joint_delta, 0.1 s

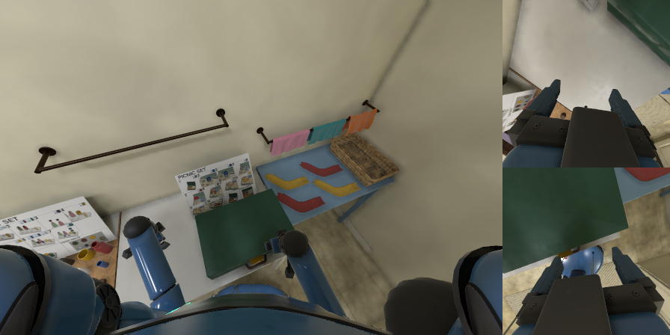R joints -27 -24 136 -4 -96 14, 338 -114 244, 25 6 -97, 21 -98 -1, 94. L joints 35 -11 120 -2 -96 -78, 373 409 206, 14 15 -98, -66 -72 -21, 94. Torso joints 841. Base. Head 0 50. Camera 151 0 982, 62 0 -78, 0 -100 0

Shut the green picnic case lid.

done
